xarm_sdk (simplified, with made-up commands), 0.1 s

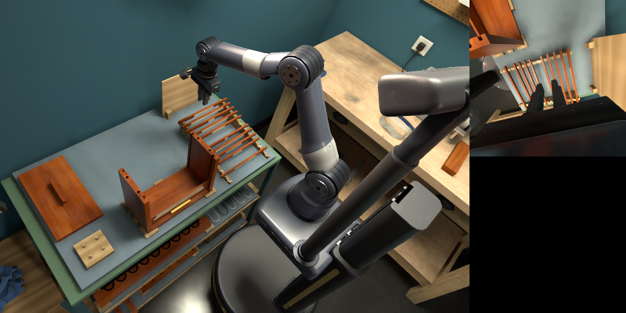R 589 88 294, 0 0 -100, 100 2 0, 18. Base. Camera -63 687 1146, 36 -49 -79, -65 -74 17
arm.set_servo_cartesian([589.4, 87.6, 294.4, -179.9, -0.2, 91.0])
arm.set_gripper_position(139)
base.move(0.0, 0.0, 0.0)

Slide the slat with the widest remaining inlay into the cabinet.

arm.set_servo_cartesian([619.8, 50.0, 273.1, -180.1, 0.0, 90.9])
base.move(0.1, -0.2, 0.0)
